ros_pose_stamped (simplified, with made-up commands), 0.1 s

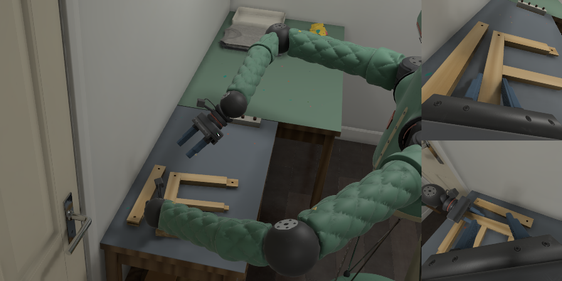R 781 139 179, 61 51 -61, 64 -77 0, 62. L 803 256 19, 12 -80 -59, -99 -15 0, 40. Camera 434 1501 1156, 16 -81 -56, -97 -23 6
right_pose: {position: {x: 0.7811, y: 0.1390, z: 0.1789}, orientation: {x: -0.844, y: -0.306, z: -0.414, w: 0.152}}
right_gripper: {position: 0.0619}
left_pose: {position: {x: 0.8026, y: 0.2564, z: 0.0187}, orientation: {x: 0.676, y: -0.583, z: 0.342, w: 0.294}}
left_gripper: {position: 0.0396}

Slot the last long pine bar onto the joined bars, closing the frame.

right_pose: {position: {x: 0.8021, y: 0.1602, z: 0.1911}, orientation: {x: -0.814, y: -0.376, z: -0.400, w: 0.191}}
left_pose: {position: {x: 0.8027, y: 0.2562, z: 0.0182}, orientation: {x: 0.676, y: -0.583, z: 0.341, w: 0.293}}
left_gripper: {position: 0.0295}
